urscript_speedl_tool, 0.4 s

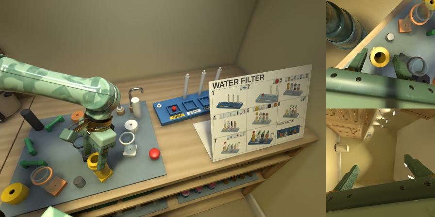R 113 681 -375, -77 -29 -57, 45 -88 -16, 110. L -206 439 228, -27 91 -31, -75 0 66, 62. Base. Camera 1425, 0 71 71, 100 0 0

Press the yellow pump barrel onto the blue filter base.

speedl(in_tool([0.000, 0.000, 0.000, 0.00, 0.00, 0.00]), a=5) # right
rq_move(0) # right
speedl(in_tool([-0.004, 0.000, 0.006, 0.00, 0.00, 0.00]), a=5) # left
rq_move(111) # left
set_base([0.000, 0.000, 0.000])
